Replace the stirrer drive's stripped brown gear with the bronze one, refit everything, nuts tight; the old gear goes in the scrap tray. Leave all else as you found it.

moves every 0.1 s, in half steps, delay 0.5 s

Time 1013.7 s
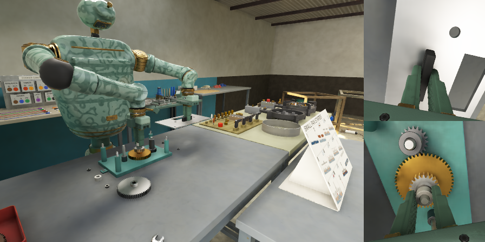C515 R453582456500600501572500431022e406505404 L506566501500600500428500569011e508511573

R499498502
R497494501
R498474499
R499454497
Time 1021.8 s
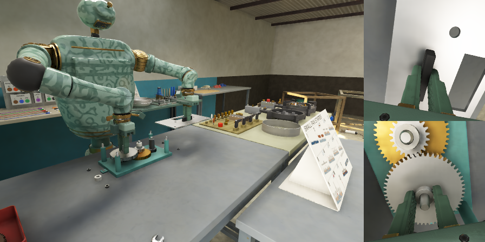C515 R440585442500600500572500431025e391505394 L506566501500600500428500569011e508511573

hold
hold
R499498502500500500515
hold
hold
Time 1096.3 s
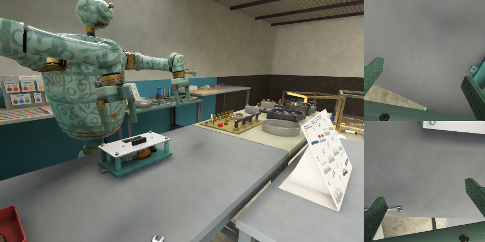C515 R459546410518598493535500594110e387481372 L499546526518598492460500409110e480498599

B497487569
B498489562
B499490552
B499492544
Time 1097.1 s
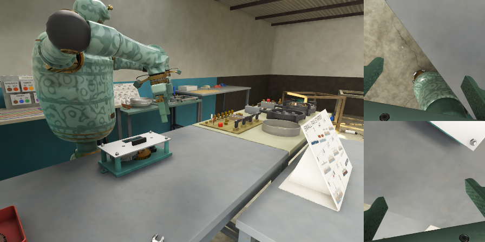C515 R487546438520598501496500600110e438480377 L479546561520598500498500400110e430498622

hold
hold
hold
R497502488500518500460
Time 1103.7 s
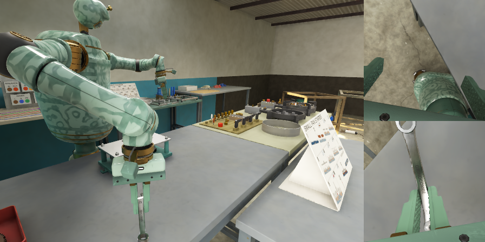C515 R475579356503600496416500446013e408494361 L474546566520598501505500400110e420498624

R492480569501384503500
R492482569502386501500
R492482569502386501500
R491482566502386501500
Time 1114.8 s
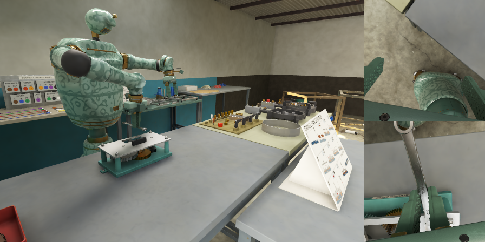C515 R443574492496600503560500580012e411498430 L485546581519598494467500406110e457498654

R516498499500510500500
R516498499500512500500
R515498501500514500500
R512500503501518498500
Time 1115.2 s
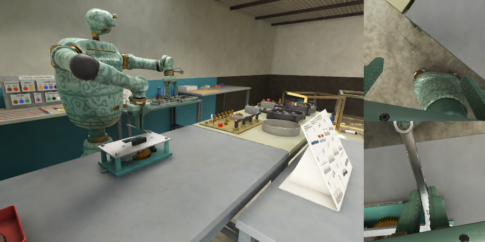C515 R446577494496600503562500578012e413500432 L485546581519598494467500406110e457498654

R510500507501524498500
R516498512501538498500
R524498516500554500500
R534498516501572498500
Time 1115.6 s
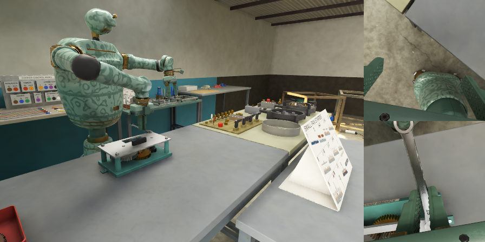C515 R450577494496600504569500572012e414501433 L485546581519598494467500406110e457498654

R540498514502582496500
R547498509499590497500
R551498500499596497500
R553498492499598497500
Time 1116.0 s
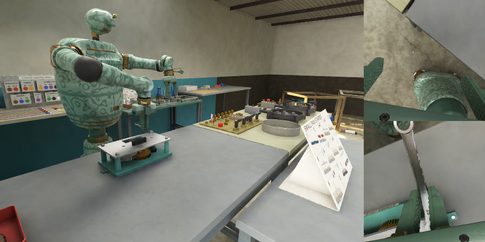C515 R452577497496600504585501553012e416503435 L485546581519598494467500406110e457498654

R552498485499596497500
R546498478499590497500
R539498474499576497500
R530500474497562496500
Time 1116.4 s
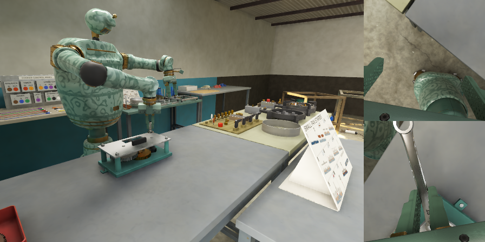C515 R462577499499600505599501488013e419507439 L485546581519598494467500406110e457498654

R522500477497546496500
R516500481497528496500
R510500485497518496500
hold
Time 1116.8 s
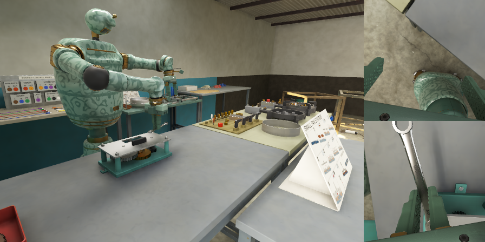C515 R469577497502600505582502442013e419511441 L485546581519598494467500406110e457498654

hold
R501500494496498498500
R497500501498488499500
R501500512498486499500
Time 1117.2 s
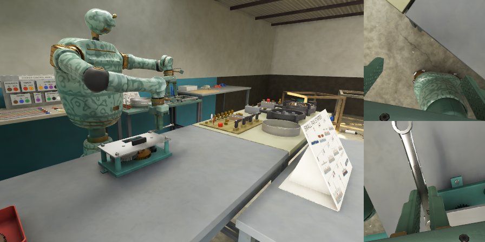C515 R470577496503600505571501429013e419512441 L485546581519598494467500406110e457498654

R507496523
R513488528
R516480527499500497500
R515474510501508498500
R520472485500522500500
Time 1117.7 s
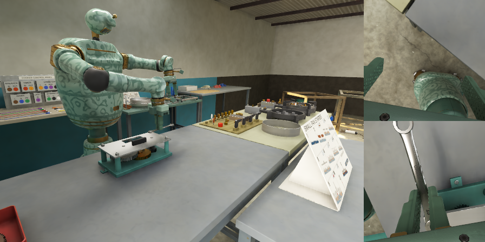C515 R470577496503600504573501432013e420511442 L485547581519598494467500406110e457498654

R538468456500544500500
R560466433500568500500e500494496
R576472414500586500500
R583480404500596500500
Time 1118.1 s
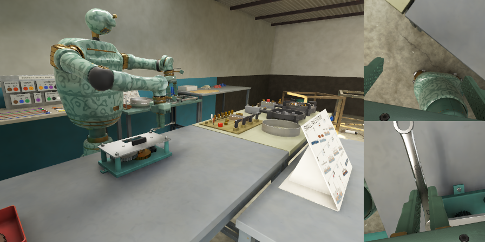C515 R474574501504600504573500432012e423510445 L485547581519598494467500406110e457498654

R580490410499592497500
R568502422499580497500
R546516444496556498500
R526522468498530499500
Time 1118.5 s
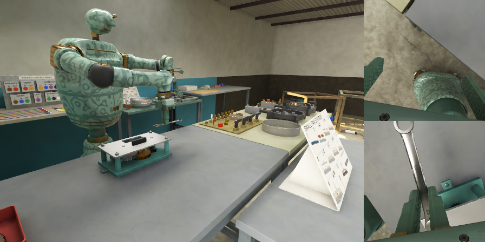C515 R483568491504600503545501410012e424508445 L485547581519598494467500406110e457498654

R512516488498512499500
hold
hold
hold
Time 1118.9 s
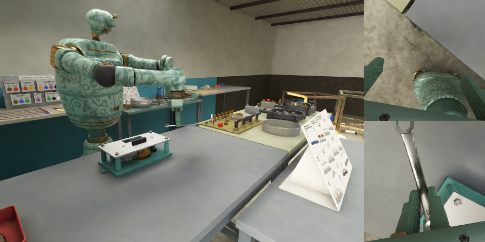C515 R498567473504600500484501401012e427508450 L485546581519598494467500406110e457498654

hold
hold
R499498502
hold
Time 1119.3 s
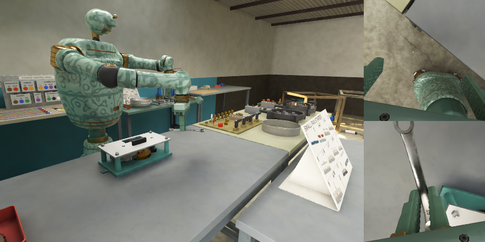C515 R501570471504600499476500403012e428508452 L485546581519598494467500406110e457498654

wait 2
R500506491501502498500
R501512479
R505520462500504500500
R506526454500506500500
R500526462500506500500
R493520477
R487510490498502499500
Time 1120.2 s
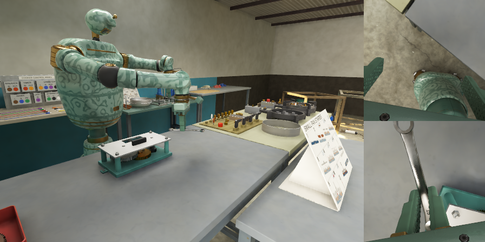C515 R501571469505600499475500403012e428509452 L485546581519598494467500406110e457498654

R482502496498504499500
R479498497500506500500
R482498496502508501500
R485500495500512500500
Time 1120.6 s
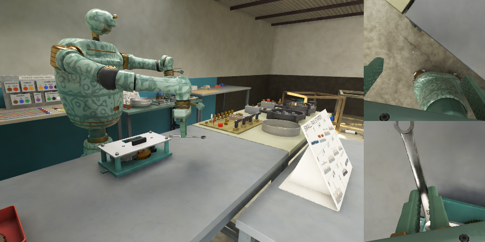C515 R501576462505600499472501404012e427511452 L485547581519598494467500406110e457498654

R485500495500514500500
R486498491500518500500
R490498489500524500500
R488498483499540502500
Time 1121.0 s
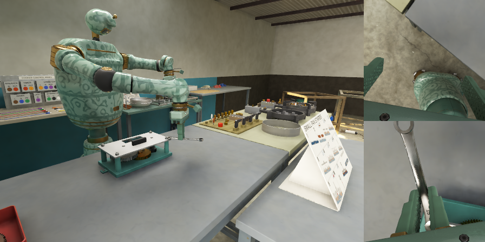C515 R498577461505600499469500405012e424512447 L485546581519598494467500406110e457498654

R482498478499556502500
R473498474499572502500
R465498472499582502500
R457498475499590502500
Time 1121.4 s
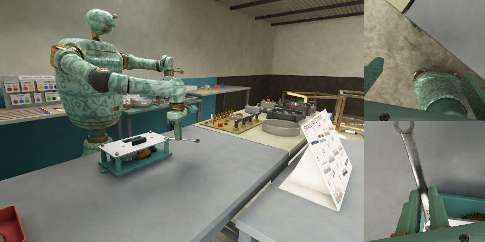C515 R496577459505600498458501409012e422513445 L485547581519598494467500406110e457498654

R451498481499596502500
R448498489501596503500
R446500497502594501500e469500472
R449500505502588501500e472498476
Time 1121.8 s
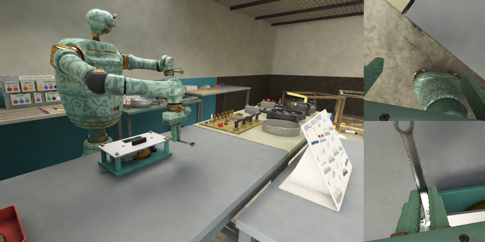C515 R492577454504600497425501434012e418514441 L485547580519598494467500406110e457498654

R453500511503578504500
R461500512503560504500
R469500514503544504500
R479500512503528504500
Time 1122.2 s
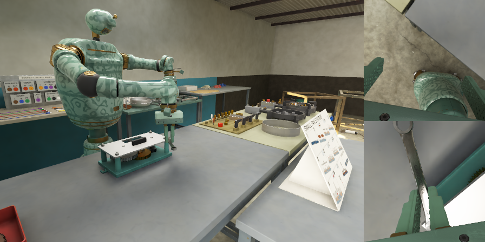C515 R484577450502600494400501492013e412516435 L485547580519598494467500406110e457498654

Re499496497
hold
hold
R496500505503496504500
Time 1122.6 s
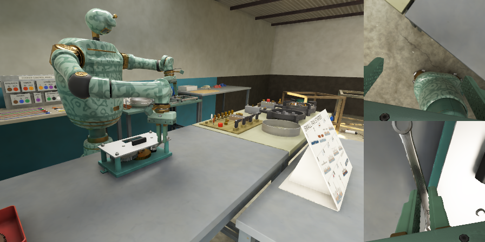C515 R478577451500600495407502536013e408517433 L486547580519598494467500406110e457498654

R502500501503486504500
R502498487
R499498475501492503500
R497490465
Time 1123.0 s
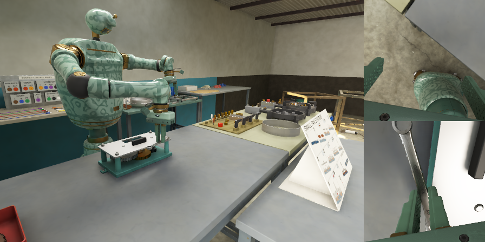C515 R477577451500600495409502542013e408516432 L486547580519598494467500406110e457498654

R493480468500496500500
R491474473500486500500
R485474475500468500500
R474474466500438500500
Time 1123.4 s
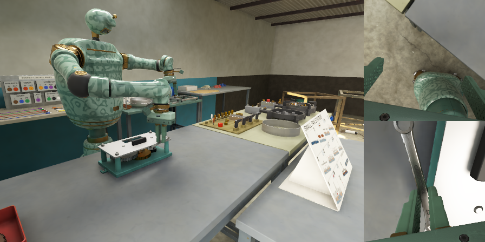C515 R477577449498600496407500536012e408515432 L485547581519598494467500406110e457498654

R461472451500410500500
R453476440500394500500
R451480439500390500500
R452490442500390500500
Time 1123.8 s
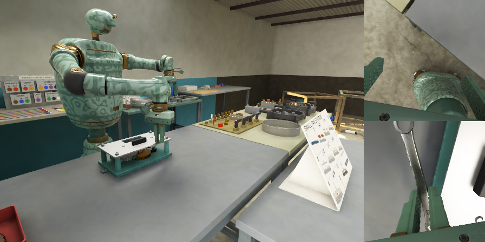C515 R476573442499600496403500525012e405512429 L485546581519598494467500406110e457498654

R457498446499400502500
R468508460499426502500
R481514475500454500500
R492512489500478500500
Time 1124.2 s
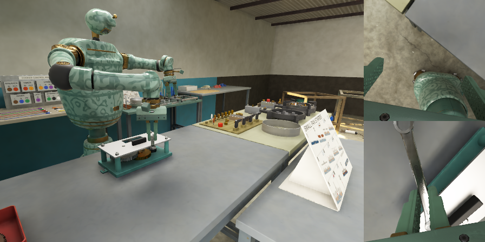C515 R468568433502600496406500465012e394505421 L485546581519598494467500406110e457498654

hold
hold
hold
R498504490
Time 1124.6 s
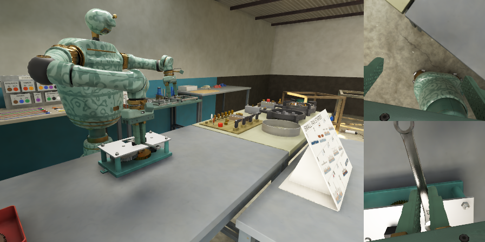C515 R460569423504600497445500417012e386503418 L485546581519598494467500406110e457498654

R497512479
R494522462500502500500
R493526455
R490524464500502500500
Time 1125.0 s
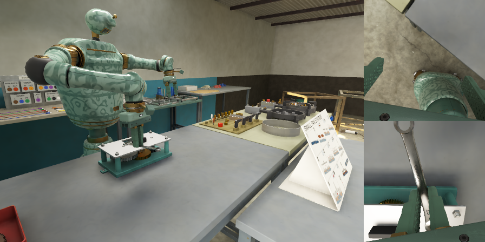C515 R460570422504600497450500413012e386503418 L485546581519598494467500406110e457498654

R489518481
R485510495498502499500
R482504500500504500500
R481498502500508500500
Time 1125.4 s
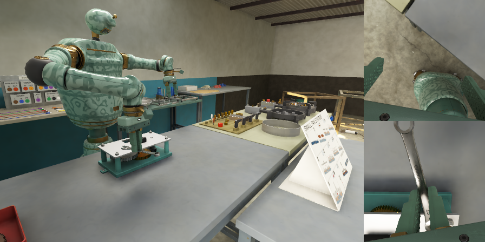C515 R459574415504600498449500414012e385504418 L485546581519598494467500406110e457498654

R482498500500510500500
R480498500500512500500
R483498499500514500500
R486498496500518500500
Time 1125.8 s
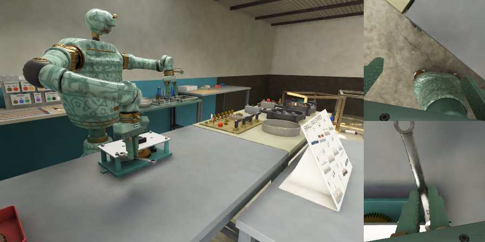C515 R456577413505600497448500415012e383505417 L485546581519598494467500406110e457498654

R488500492500524500500
R482500487501538503500
R475500484499554502500
R467500482499570502500
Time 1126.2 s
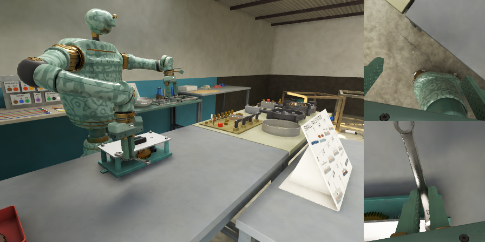C515 R453577413504600497440500420012e379505416 L485546581519598494467500406110e457498654

R459500483499580502500
R451500488501590503500
R447500495501596503500
R445500503501596503500
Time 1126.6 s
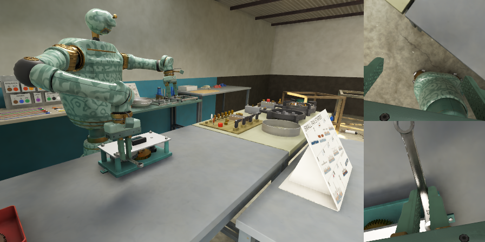C515 R449577409504600496418501443012e377504416 L485547581519598494467500406110e457498654

R446500512501594503500
R451500519504586502500
R458500522504576502500
R467500522503560504500
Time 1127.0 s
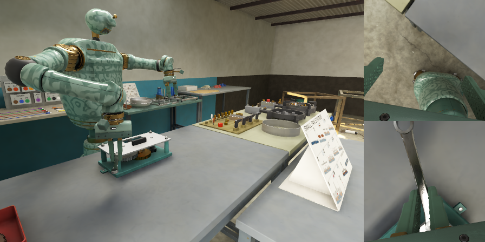C515 R441577406501600494400501502013e370504415 L485547580519598494467500406110e457498654

R475500519503544504500
R482500516503528504500
hold
hold
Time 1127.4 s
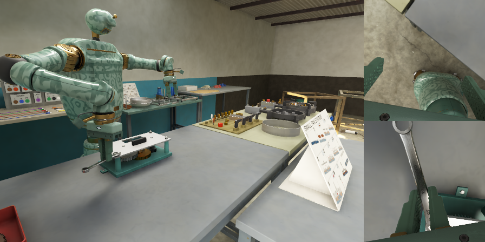C515 R433577408499600495415502553013e364502414 L485547580519598494467500406110e457498654

hold
R497500505503498504500
R503500499503488504500
R500500487502486501500
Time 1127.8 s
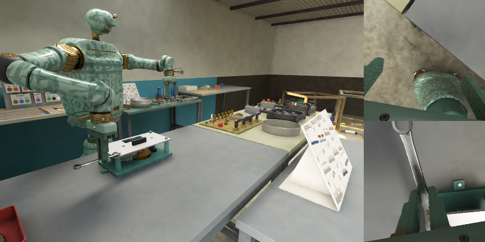C515 R432577409498600495422502563013e363502414 L485547580519598494467500406110e457498654

R492498474
R486490469500498500500
R485480471
R481474469500504500500
R475476464500510500500
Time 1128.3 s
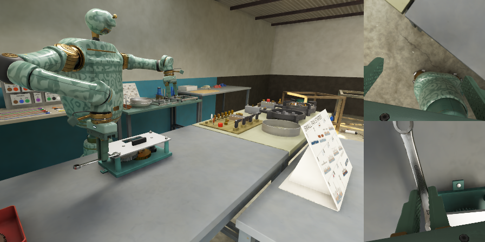C515 R432577409497600496419500559013e364502414 L485546581519598494467500406110e457498654

R455472441500520500500
R435468418500528500500
R421466400500534500500
R418472397500536500500
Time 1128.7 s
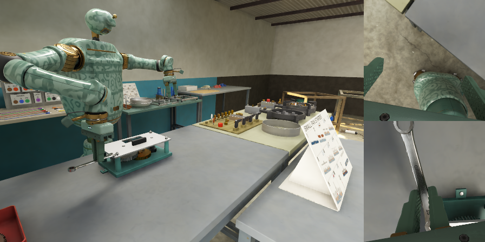C515 R430574402497600496418500558012e361500414 L485546581519598494467500406110e457498654

R419480400500534500500
R427490408497530501500
R448506433497522501500
R471516464499514502500
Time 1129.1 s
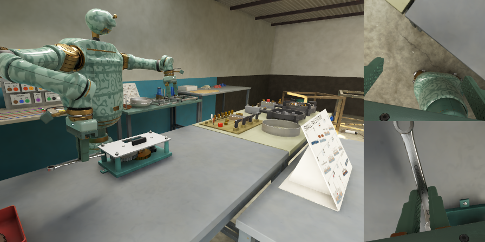C515 R417568386497600497431500572012e353495414 L485546581519598494467500406110e457498654

R489514486
hold
R499500502
hold
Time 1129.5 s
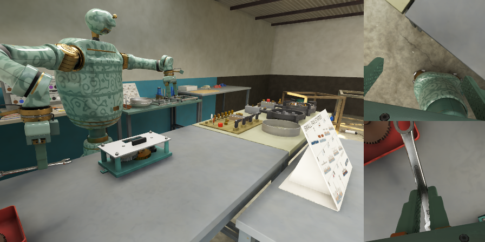C515 R403565368496600498447500585012e351493414 L485546581519598494467500406110e457498654

hold
B501494506
B503485515
B506474526
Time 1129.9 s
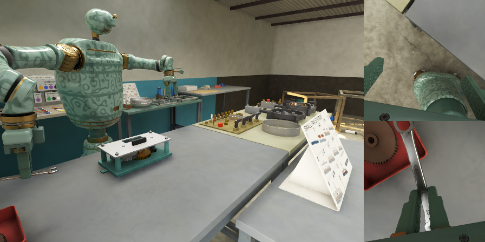C515 R401568365495600498451499587012e352494414 L485546581519598494467500406110e457498654

B508464535
B510456544
B512450550
B513446554
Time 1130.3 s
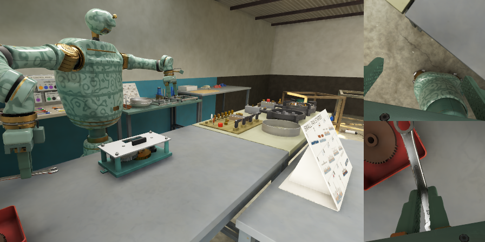C515 R403567365495600497450500586012e354494411 L485547581519598494468500405110e455498653

B513443556
B513444555
B513448551
B512453547
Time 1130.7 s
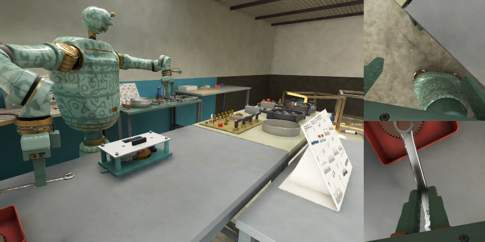C515 R426568352496600497439500579012e371494393 L480546577520598496480500402110e442498646

B509460540
B507469531
R497496501499500497500 B504479521
B502490510
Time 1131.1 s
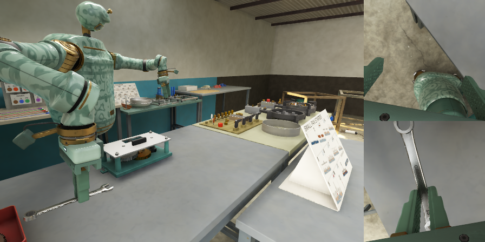C515 R454568341496600497429499570012e396494372 L476546571520598499494500400110e427498633

hold
hold
hold
hold
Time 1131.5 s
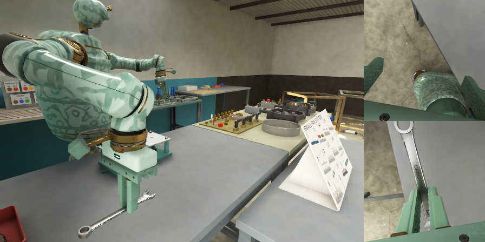C515 R476568336496600496421499562012e413494362 L473546567520598502505501400110e418498624

R501522498
R500548500
R499588502503500499500
R500614500
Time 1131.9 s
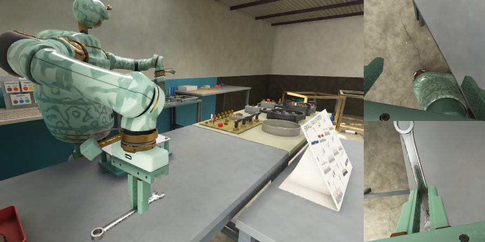C515 R478568336497600496421500561012e413494362 L473546567520598502506500400110e418498624

R502608501504500495500
R502586501504498495500
R500556500
R499536502501500498500
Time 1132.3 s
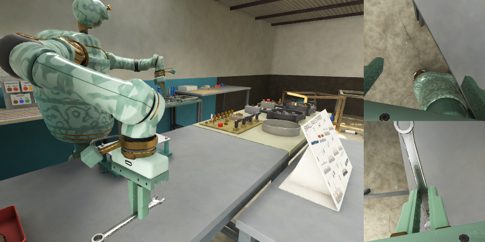C515 R478575336497600496421500561012e416497363 L473546567520598502506500400110e418498624

R500516500
hold
hold
hold
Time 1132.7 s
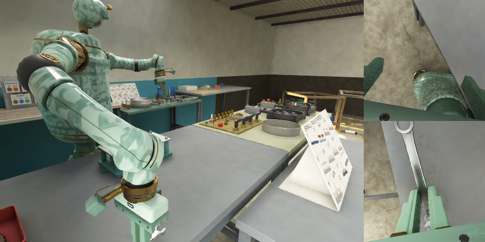C515 R478597336499600500420499561012e422507366 L473546567520598502506500400110e418498624

R499500502500500500518
hold
hold
R498500499
